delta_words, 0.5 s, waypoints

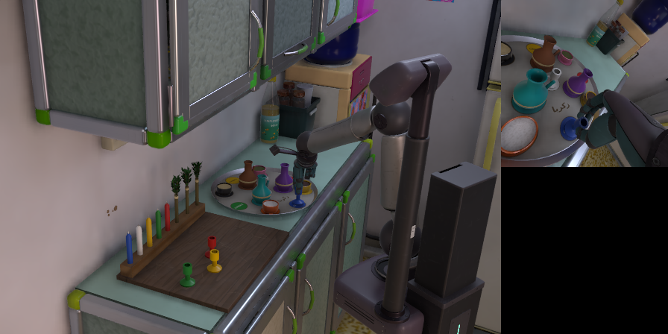R 183 911 1863, -1 100 1, 5 -1 100, 15, tips 15 31 124, 24 59 126, 6 62 125, -10 43 56, -22 42 51. Base. Camera 976, 1 41 91, 100 -3 0

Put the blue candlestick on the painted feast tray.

R down 8 near 1 tipaway 2 tipleft 1 open 4t500497500i500503500m500503500r500500500l501499501
